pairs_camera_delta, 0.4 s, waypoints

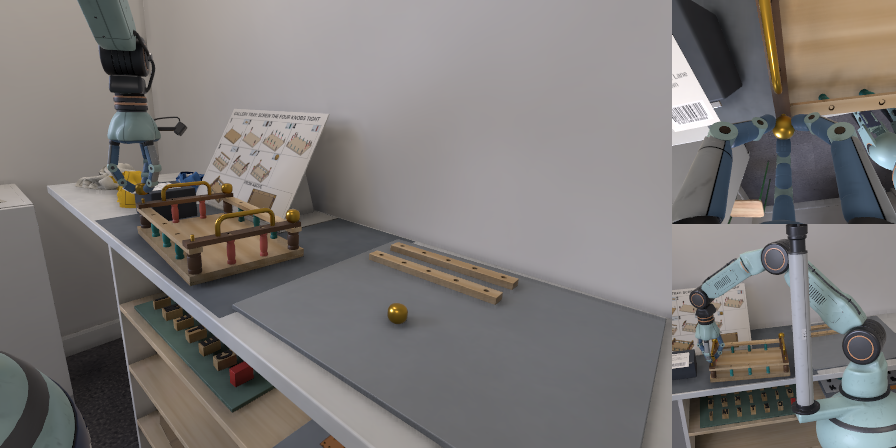R -412 -83 808, -3 96 29, 5 30 -95, 21, tips 0 -19 146, 16 9 146, -16 8 146. Base. Camera 284, 3 -95 -30

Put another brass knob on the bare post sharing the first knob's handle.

position x=-1 y=+3 z=+1 rotation rx=+0.3 ry=+0.2 rz=+0.2 grip=-15 thumb thumb_x=+0 thumb_y=+10 thumb_z=-4 index index_x=-12 index_y=-7 index_z=-6 middle middle_x=+13 middle_y=-8 middle_z=-7 | base forward=-1 left=+0 turn_left=+0.0
